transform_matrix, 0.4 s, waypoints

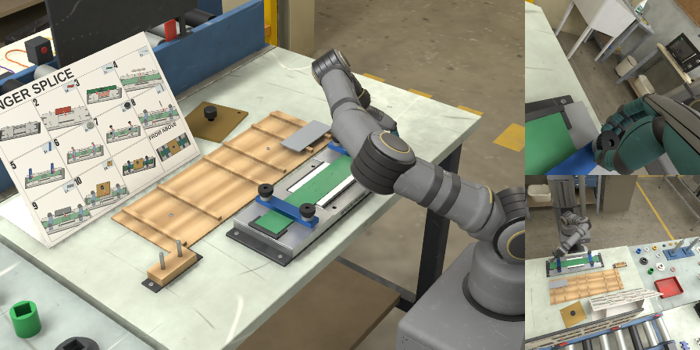R 419 -128 62, 0 -1 -100, -92 -39 1, 21, tips 10 21 104, 20 52 104, 6 57 105. Base. Camera -256 1040 953, 53 -62 -58, -77 -64 -2
matrix: 0.386 -0.923 0.000 0.419 -0.923 -0.386 -0.014 -0.128 0.013 0.005 -1.000 0.062; gripper: 0.021; thumb: 0.010 0.021 0.104; index: 0.020 0.052 0.104; middle: 0.006 0.057 0.105
base: 0.000 0.000 0.000

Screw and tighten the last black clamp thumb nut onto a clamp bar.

matrix: 0.381 -0.924 -0.001 0.419 -0.924 -0.381 -0.012 -0.128 0.011 0.006 -1.000 0.062; gripper: 0.023; thumb: 0.010 0.020 0.104; index: 0.020 0.053 0.104; middle: 0.006 0.058 0.105
